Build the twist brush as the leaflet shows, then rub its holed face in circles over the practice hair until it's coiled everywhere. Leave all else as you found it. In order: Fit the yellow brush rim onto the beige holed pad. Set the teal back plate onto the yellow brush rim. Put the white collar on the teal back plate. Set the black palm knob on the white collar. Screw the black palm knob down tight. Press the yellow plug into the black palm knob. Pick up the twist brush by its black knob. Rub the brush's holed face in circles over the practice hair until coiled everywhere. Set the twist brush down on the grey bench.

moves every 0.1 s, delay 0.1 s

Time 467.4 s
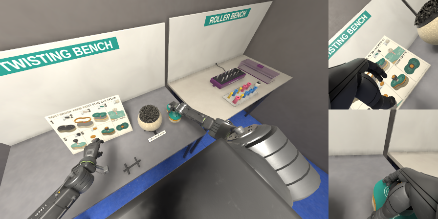C552 R513679391450586512518497598076t512494605i517582606m504584606r489586602l477584588e568611306 L417650299483590540517543411041t512488604i520434606m505433605r492466555l482467550e400602193 E469552

R500495499t501495499i500507498m500506500r500504500
R500489499
R500481499l500502499
R501473499t500499500
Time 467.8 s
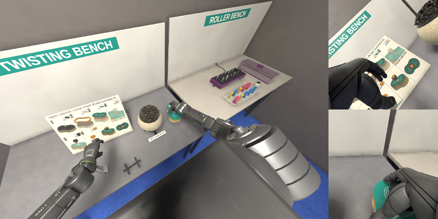C552 R513676391450586512518497598081t513490603i517589604m504590606r489590602l476587586e570610305 L417650299483590540517543411041t512488604i520434606m505433605r492466555l482467550e400602193 E469552

R501463499501498500500
R501456499501494498500
R498453500502484493500
R496456500504474488500e526458528
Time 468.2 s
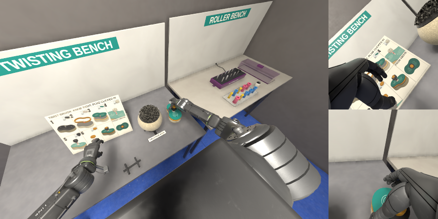C552 R513664391451587510513496599081t513489603i517589604m504590606r489590602l476588586e577606307 L417650299483590540517543411041t512488604i520434606m505433605r492466555l482467550e400602193 E469552

R495459500505466485500e522451534
R495461500505462483500
R494461500505461483500
R492461499505461483500
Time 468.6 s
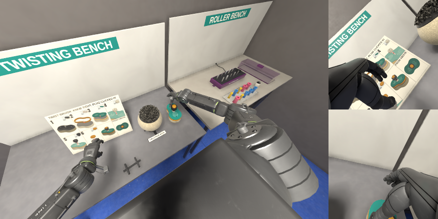C552 R511652391465594500474491596081t513490603i517589604m504590606r489590602l476588586e582591317 L417650299483590540517543411041t512488604i520434606m505433605r492466555l482467550e400602193 E469552

R489462499506461483500
R487462499506460483500
R484463499506460483500
R482463498507460484500
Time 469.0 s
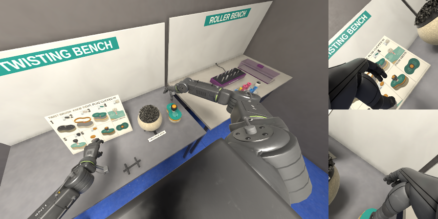C552 R508641391485599495436494577081t513490603i517589604m504590606r489590602l476588586e581582323 L417650299483590540517543411041t512488604i520434606m505433605r492466555l482467550e400602193 E469552

R481464497511460487500
R480465496514460492500
R480467496517461495500
R480468496518461497500
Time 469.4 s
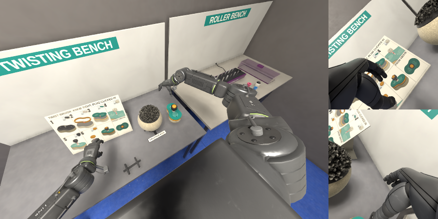C552 R503631390497600505409495542081t513490603i517589604m504590606r489590602l476588586e577579327 L417650299483590540517543411041t512488604i520434606m505433605r492466555l482467550e400602193 E469552

R479469496519461497500
R478470496519461498500
R476471496518461498500
R475472496518461498500
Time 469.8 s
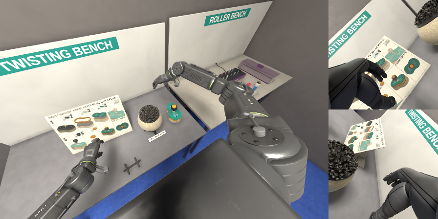C552 R496621390494597523400493500081t513490603i517589604m504590606r489590602l476588586e573578329 L417650299483590540517543411041t512488604i520434606m505433605r492466555l482467550e400602193 E469552

R475473496518461497500
R476476496518463497500
R482482497513473498500
R489489498508484499500
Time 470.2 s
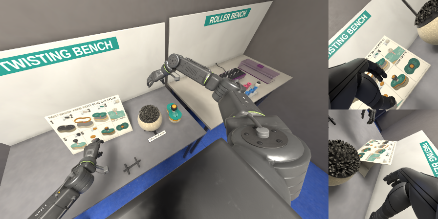C552 R488613390484592537408500461081t513490603i517589604m504590606r489590602l476588586e566577332 L417650299483590540517543411041t512488604i520434606m505433605r492466555l482467550e400602193 E469552

hold
hold
hold
hold
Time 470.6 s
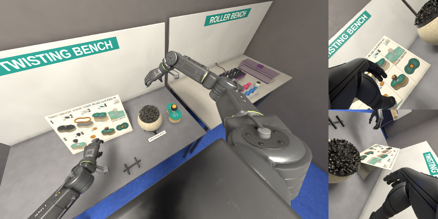C552 R487612390482591538410501456081t513490603i517589604m504590606r489590602l476588586e565576332 L417650299483590540517543411041t512488604i520434606m505433605r492466555l482467550e400602193 E469552

Lt500503500i500497500m500498500
Lt500508500i500491500m500492500
Lt500514500i500486500m500487500
Lt500517500i500483500m500483500
Lt500516499i500487499m500484500
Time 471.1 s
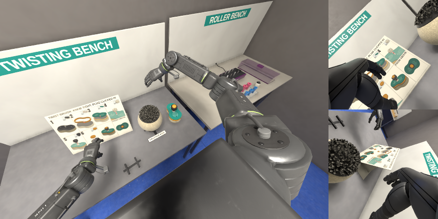C552 R487612390482591538410501456081t513490603i517589604m504590606r489590602l476588586e565576332 L417650299483590540517543411067t512500605i520420606m506421606r492466555l482467550e400602193 E469552

Li500491498
hold
hold
hold
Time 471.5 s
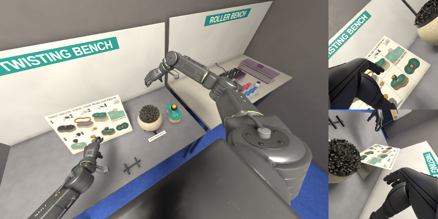C552 R487612390482591538410501456081t513490603i517589604m504590606r489590602l476588586e565576332 L417650299483590540517543411081t512510603i520414605m506411606r492466555l482467550e400602193 E469552

hold
hold
hold
hold
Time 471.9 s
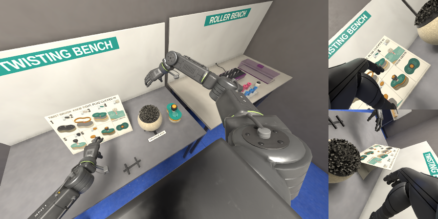C552 R487612390482591538410501456081t513490603i517589604m504590606r489590602l476588586e565576332 L417650299483590540517543411081t512510603i520414605m506411606r492466555l482467550e400602193 E469552

hold
hold
hold
hold
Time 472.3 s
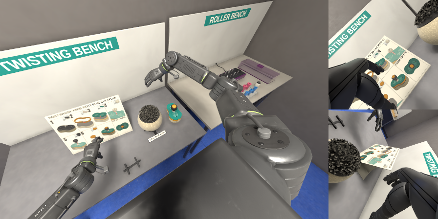C552 R487612390482591538410501456081t513490603i517589604m504590606r489590602l476588586e565576332 L417650299483590540517543411081t512510603i520414605m506411606r492466555l482467550e400602193 E469552

done
